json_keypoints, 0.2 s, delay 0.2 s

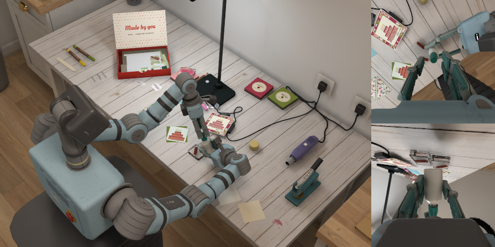R 550 6 82, 17 85 -50, -98 11 -15, 38. L 541 32 176, 14 -23 -96, -58 -81 11, 40. Camera -310 -784 1527, 46 49 -75, 73 -69 0
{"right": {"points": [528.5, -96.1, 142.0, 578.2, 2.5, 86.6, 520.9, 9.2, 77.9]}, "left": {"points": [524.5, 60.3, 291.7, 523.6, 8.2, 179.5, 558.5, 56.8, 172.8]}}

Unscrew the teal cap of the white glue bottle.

{"right": {"points": [513.3, -138.3, 132.6, 561.8, -36.4, 84.4, 511.6, -28.0, 79.0]}, "left": {"points": [528.5, 75.9, 375.8, 548.1, 16.6, 269.0, 584.3, 64.7, 265.9]}}
